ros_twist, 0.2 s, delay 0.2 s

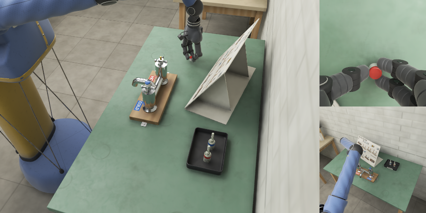R 881 189 45, 1 0 -100, -64 77 0, 9, tips 0 -16 176, 15 16 177, -15 15 177. Base. Camera 977 -977 894, -16 67 -72, 98 20 -3

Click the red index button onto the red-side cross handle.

twist: {linear: {x: -0.097, y: -0.153, z: 0.150}, angular: {x: 0.00, y: 0.00, z: 0.00}}
gripper: {position: 0.000}
thumb: {thumb_x: 0.000, thumb_y: 0.011, thumb_z: -0.008}
index: {index_x: 0.000, index_y: -0.012, index_z: -0.007}
middle: {middle_x: 0.000, middle_y: -0.014, middle_z: -0.008}
cmd_vel: {linear: {x: 0.000, y: 0.000}, angular: {z: 0.00}}
